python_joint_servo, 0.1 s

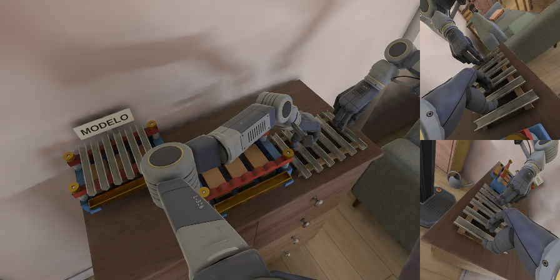R joints 85 66 -87 74 105 -90 -96, 382 -401 948, 0 4 -100, 10 99 4, 24, tips 15 28 124, 23 68 125, 7 66 125, -10 40 66, -22 39 59. L joints -10 72 -92 64 94 -45 -31, 399 -231 949, 0 -4 -100, 11 99 -4, 27, tips 15 -26 124, 24 -69 125, 6 -67 125, -10 -40 66, -22 -39 60. Torso joints 667. Base. Camera 115 224 1588, 56 -28 -78, -53 -85 -7
right.servo_j([1.485, 1.144, -1.514, 1.294, 1.831, -1.576, -1.678])
right.gripper.move(0.024)
right.move_thumb(0.015, 0.028, 0.124)
right.move_index(0.023, 0.068, 0.125)
right.move_middle(0.007, 0.066, 0.125)
right.move_ring(-0.010, 0.040, 0.066)
right.move_little(-0.022, 0.039, 0.059)
left.servo_j([-0.169, 1.262, -1.607, 1.110, 1.637, -0.778, -0.533])
left.gripper.move(0.027)
left.move_thumb(0.015, -0.026, 0.124)
left.move_index(0.024, -0.069, 0.125)
left.move_middle(0.006, -0.067, 0.125)
left.move_ring(-0.010, -0.040, 0.066)
left.move_little(-0.022, -0.039, 0.060)
torso.move(0.667)
base.move(0.000, 0.000, 0.000)

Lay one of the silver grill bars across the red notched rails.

right.servo_j([1.485, 1.129, -1.532, 1.282, 1.820, -1.557, -1.697])
right.gripper.move(0.023)
right.move_index(0.023, 0.066, 0.126)
right.move_little(-0.022, 0.040, 0.059)
left.servo_j([-0.173, 1.236, -1.608, 1.092, 1.630, -0.764, -0.553])
left.gripper.move(0.022)
left.move_thumb(0.015, -0.029, 0.124)
left.move_index(0.024, -0.066, 0.125)
left.move_middle(0.006, -0.065, 0.125)
left.move_little(-0.021, -0.039, 0.059)
